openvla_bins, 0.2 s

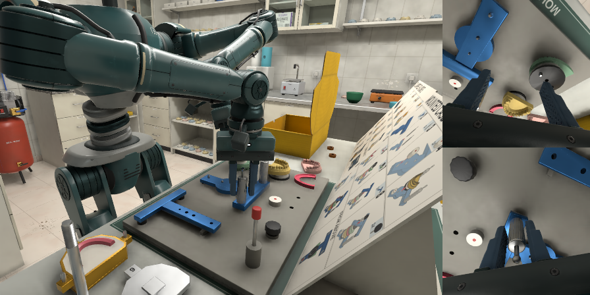R 44 87 520, -2 94 33, -100 -1 -4, 27. L 35 5 662, 26 93 25, 14 -29 95, 72. Base. Camera 317, 2 -94 -33

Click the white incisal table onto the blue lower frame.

128 128 128 128 128 128 63 144 123 137 128 101 132 166 128 128 128
